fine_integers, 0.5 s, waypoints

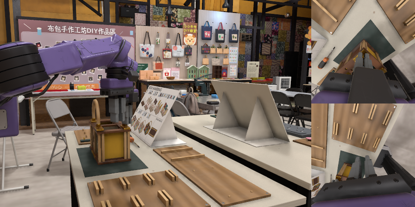R 404 -325 209, 0 0 -100, -92 -39 0, 15. L 504 -146 157, 0 0 -100, -88 -48 0, 8. Base. Camera 143 -1082 363, 46 88 -14, 89 -46 0
40420,-32547,20910,26219,-17287,52,1514,50355,-14617,15729,27001,-16013,77,774,0,0,0

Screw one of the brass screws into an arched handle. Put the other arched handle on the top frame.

40503,-32523,20950,26215,-17284,52,1514,50916,-14545,15566,27045,-15974,89,0,65,2,13
